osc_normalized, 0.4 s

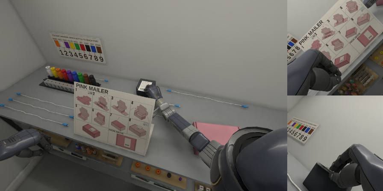R 685 -289 933, 86 11 -49, 49 6 87, 0, tips 15 40 124, 20 53 126, 4 53 126, -12 51 122, -28 49 109. L 420 222 1051, 10 -14 -98, -57 81 -17, 0, tips 15 -41 124, 21 -51 126, 4 -50 125, -12 -51 121, -28 -53 110. Base. Head -23 45. Camera 108 -31 1523, 65 -27 -71, -38 -92 0

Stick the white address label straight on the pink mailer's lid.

[-0.030, -0.031, 0.212, 0.000, 0.000, 0.000, 1.00, 0.000, 0.006, -0.008, 0.000, 0.000, 0.000, 0.000, 0.000, 0.000, 0.000, 0.000, 0.000, 0.000, 0.000, 0.000, 0.000, 0.001, 0.000, 0.000, 0.000, 0.000, 1.00, 0.000, 0.000, 0.000, 0.000, 0.000, 0.000, 0.000, 0.000, 0.000, 0.000, 0.000, 0.000, 0.000, 0.000, 0.000, 0.000, 0.000, 0.000, 0.000, 0.000]
